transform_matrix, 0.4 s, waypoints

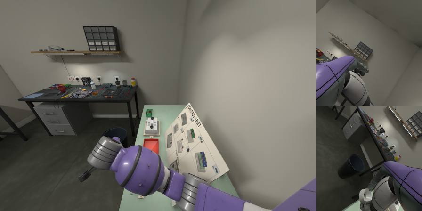R 492 36 139, 13 -23 -96, 96 26 7, 17, tips 16 23 124, 15 65 126, 7 45 63, -10 44 55. L 479 311 409, 36 -92 -12, -89 -31 -34, 96, tips 15 12 123, 21 -106 124, 4 -106 125, -13 -107 122. Base. Head -20 30. Camera 140 -30 585, 81 -30 -50, -34 -94 0
right matrix: -0.231 0.964 0.129 0.492 0.938 0.256 -0.233 0.036 -0.258 0.067 -0.964 0.139; gripper: 0.017; thumb: 0.016 0.023 0.124; index: 0.015 0.065 0.126; middle: 0.007 0.045 0.063; ring: -0.010 0.044 0.055
left matrix: -0.274 -0.890 0.364 0.479 -0.234 -0.305 -0.923 0.311 0.933 -0.338 -0.125 0.409; gripper: 0.096; thumb: 0.015 0.012 0.123; index: 0.021 -0.106 0.124; middle: 0.004 -0.106 0.125; ring: -0.013 -0.107 0.122
base: 0.000 0.000 0.000
head: -0.351 0.523

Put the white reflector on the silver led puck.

right matrix: -0.268 0.955 0.130 0.417 0.884 0.297 -0.361 -0.028 -0.384 0.018 -0.923 0.095; gripper: 0.002; thumb: 0.017 0.036 0.122; index: 0.016 0.052 0.122; middle: 0.007 0.044 0.064
left matrix: -0.274 -0.890 0.364 0.479 -0.235 -0.306 -0.923 0.311 0.933 -0.338 -0.125 0.409
